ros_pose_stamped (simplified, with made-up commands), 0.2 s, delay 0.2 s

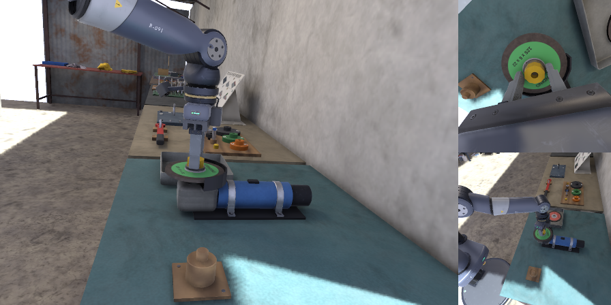R 524 351 117, 1 1 -100, 11 99 1, 43. Camera 532 -298 320, 9 96 -27, 99 -6 10
pose: {position: {x: 0.5236, y: 0.3508, z: 0.1170}, orientation: {x: 0.054, y: 0.999, z: 0.004, w: 0.003}}
gripper: {position: 0.0432}

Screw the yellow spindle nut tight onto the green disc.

pose: {position: {x: 0.5229, y: 0.3505, z: 0.1169}, orientation: {x: -0.166, y: 0.986, z: -0.001, w: 0.003}}
gripper: {position: 0.0032}
